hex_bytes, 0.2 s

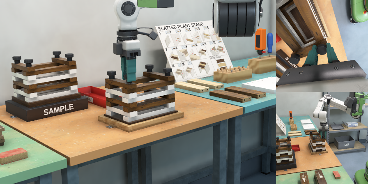R -39 304 1488, 0 100 0, 41 0 -91, 30. Base. Camera 1280, -1 23 97, 100 3 0

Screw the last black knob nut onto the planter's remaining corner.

8008008008007FF814861800800800
